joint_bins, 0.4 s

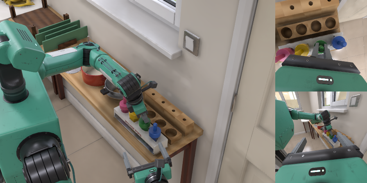R joints 6 30 30 132 -59 87 -39, 381 -262 288, 16 98 -7, 98 -15 9, 110. L joints 73 27 -77 116 59 -97 74, 536 39 114, 33 -5 -94, -17 -99 -1, 17. Torso joints 586. Camera 18 -1002 1238, 32 69 -64, 91 -42 0

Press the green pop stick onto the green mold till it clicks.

128 128 128 128 128 128 128 255 127 129 128 128 127 130 128 93 128
